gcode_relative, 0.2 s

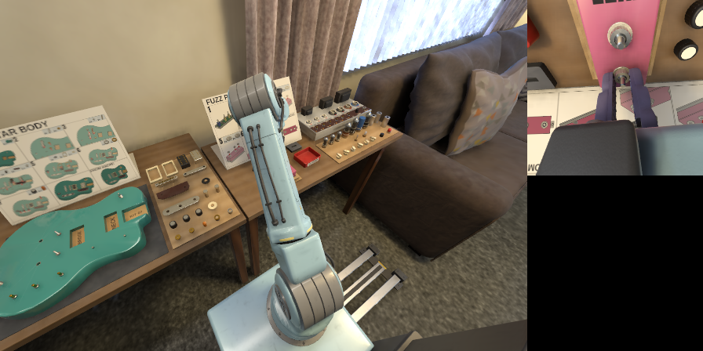R 562 -263 865, -1 1 -100, -14 99 1, 15. Camera 7 142 1446, 58 -37 -73, -54 -84 0

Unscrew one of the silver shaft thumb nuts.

G91 G1 X1.4 Y1.0 Z0.6 A-0.1 B0.0 C13.5 S0.0
